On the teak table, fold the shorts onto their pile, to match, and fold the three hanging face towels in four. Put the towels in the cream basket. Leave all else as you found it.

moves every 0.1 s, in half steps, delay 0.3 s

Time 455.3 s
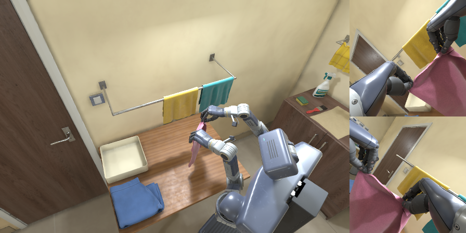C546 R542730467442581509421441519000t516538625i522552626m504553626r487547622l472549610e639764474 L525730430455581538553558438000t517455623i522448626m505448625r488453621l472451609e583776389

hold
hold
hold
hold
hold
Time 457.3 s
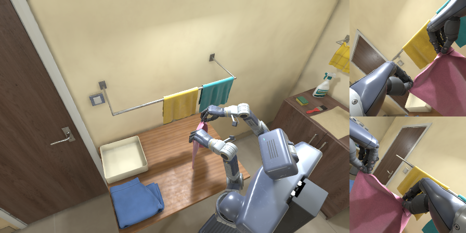C546 R542730467442581509421441519000t516538625i522552626m504553626r487547622l472549610e640763474 L525730431455581538553558439000t517455623i522448626m505448625r488453621l472451609e583776389

hold
hold
hold
hold
hold
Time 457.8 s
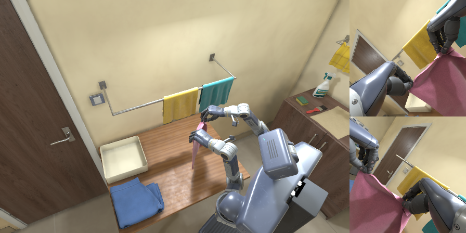C546 R542730467442581509421441519000t516538625i522552626m504553626r487547622l472549610e640763474 L525730431455581538553558439000t517455623i522448626m505448625r488453621l472451609e583776389

hold
hold
hold
hold
hold
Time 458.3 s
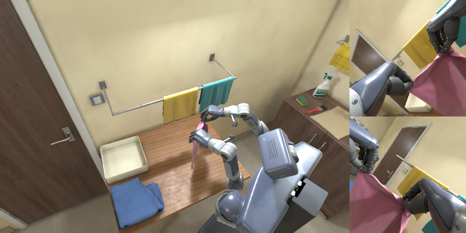C546 R542730467442581509421441519000t516538625i522552626m504553626r487547622l472549610e640763474 L525730431455581538553558439000t517455623i522448626m505448625r488453621l472451609e583776389

hold
hold
hold
hold
hold
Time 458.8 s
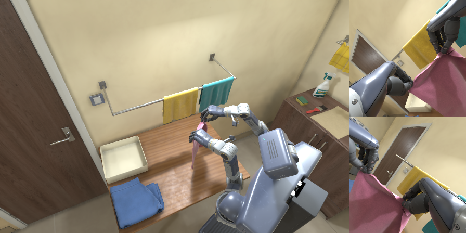C546 R542730467442581509421441519000t516538625i522552626m504553626r487547622l472549610e640763474 L525730431455581538553558439000t517455623i522448626m505448625r488453621l472451609e583776389

hold
hold
hold
hold
hold
